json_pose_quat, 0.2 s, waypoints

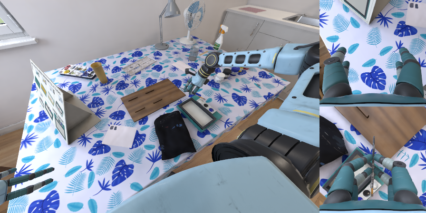R 474 -400 106, 22 28 -93, 79 -61 0, 0, tips 19 -6 130, 19 9 130, -19 9 131, -19 -9 131. L 351 361 122, 46 -21 -86, -42 -91 0, 112, tips 19 66 131, 19 -66 131, -19 -66 131, -19 66 131. Base. Head -26 52. Camera 120 -33 566, 55 -27 -79, -44 -90 0
{"right": {"position": [0.474, -0.400, 0.106], "rotation": [0.081, -0.883, -0.432, -0.164], "gripper": 0.000, "thumb": [0.019, -0.006, 0.130], "index": [0.019, 0.009, 0.130], "middle": [-0.019, 0.009, 0.131], "ring": [-0.019, -0.009, 0.131]}, "left": {"position": [0.351, 0.361, 0.122], "rotation": [0.056, 0.943, -0.210, 0.254], "gripper": 0.112, "thumb": [0.019, 0.066, 0.131], "index": [0.019, -0.066, 0.131], "middle": [-0.019, -0.066, 0.131], "ring": [-0.019, 0.066, 0.131]}, "base": [0.000, 0.000, 0.000], "head": [-0.454, 0.909]}

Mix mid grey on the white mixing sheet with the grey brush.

{"right": {"position": [0.494, -0.415, 0.115], "rotation": [0.077, -0.913, -0.338, -0.215], "thumb": [0.019, 0.004, 0.125], "index": [0.019, -0.008, 0.121], "middle": [-0.019, -0.009, 0.121], "ring": [-0.019, 0.009, 0.121]}}
